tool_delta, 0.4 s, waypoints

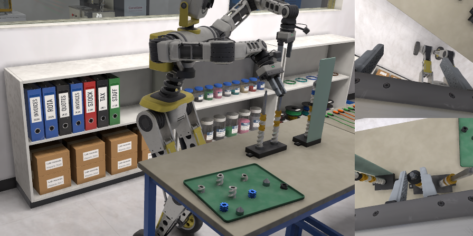R 443 487 1610, 45 75 -49, -74 0 -67, 25. L 522 409 1929, 0 100 0, -56 0 -83, 110. Base. Camera 741, 2 36 93, 100 -4 0

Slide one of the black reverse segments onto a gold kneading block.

R465500539500500500475 B500500500
